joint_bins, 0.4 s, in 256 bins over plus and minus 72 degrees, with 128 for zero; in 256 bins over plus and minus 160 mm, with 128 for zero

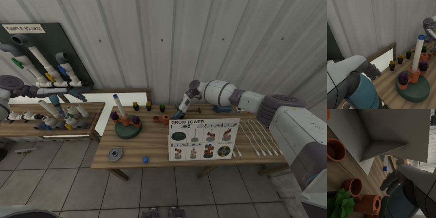R joints 78 36 -89 69 132 -78 -161, 675 -102 123, 17 64 -75, -96 26 1, 81, tips 21 7 153, 30 108 155, 6 108 154. L joints 37 70 -23 81 111 -71 -29, 613 539 282, -21 -37 -90, -87 50 0, 119, tips 22 14 152, 30 -130 154, 6 -130 154. Torso joints 548. Base. Camera 133 -3 785, 66 -2 -75, -4 -100 0

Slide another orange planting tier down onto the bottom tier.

123 123 126 127 126 134 127 167 128 130 128 128 127 128 128 126 128 128 128 128 128 128 128 128 255 128 128 128 128 128 128 128 128 128 128 128 128 128
